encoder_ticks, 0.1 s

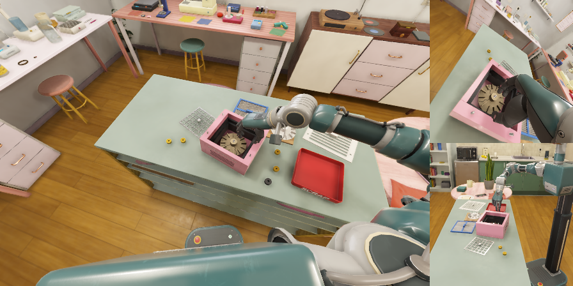R joints 64 73 -79 122 78 -45 -3, 443 -168 167, 0 1 -100, 62 79 1, 43, tips 15 18 124, 24 75 126, 6 76 125, -10 40 66, -21 39 59. Torso joints 760. Base. Head -5 58. Camera 120 -11 667, 53 -4 -85, -9 -100 0
2775,2878,1148,3438,2934,1538,2010,43,15,18,124,24,75,126,6,76,125,-10,40,66,-21,39,59,760,0,0,2048,1992,2708

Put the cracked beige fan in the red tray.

2780,2791,1157,3383,2858,1514,2114,43,15,18,124,24,75,126,6,76,125,-10,40,66,-21,39,59,760,0,0,2048,1993,2706
